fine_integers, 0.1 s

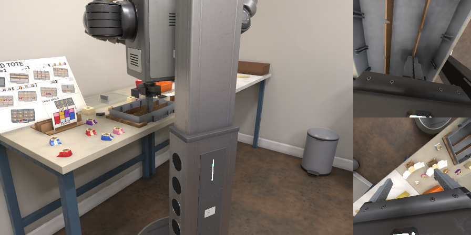R 412 -388 315, 0 0 -100, 0 100 0, 110. L 352 -9 36, 0 0 -100, -91 -41 0, 2. Base. Camera -782 494 425, 82 -47 -33, -50 -87 1
41153,-38782,31524,-5,-31413,-6,11000,35199,-900,3585,-26408,16986,11,172,0,0,0

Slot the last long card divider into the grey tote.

41160,-38805,31532,-5,-31416,-2,11000,35204,-912,3573,-26413,16986,-13,1272,0,0,0
